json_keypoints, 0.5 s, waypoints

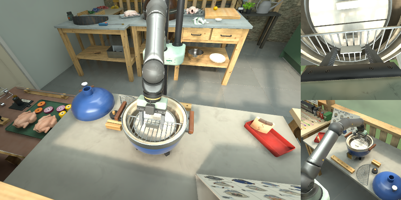R 773 136 181, 25 0 -97, 0 100 0, 74. Base. Camera 1109 236 644, -70 -21 -68, -25 97 -4
{"arm": {"points": [742.4, 135.8, 296.9, 772.8, 89.0, 180.8, 772.4, 182.5, 180.6]}, "base": [0.0, 0.0, 0.000]}

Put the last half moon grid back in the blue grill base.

{"arm": {"points": [732.1, 127.8, 343.8, 760.6, 79.7, 227.8, 764.3, 173.2, 227.7]}}
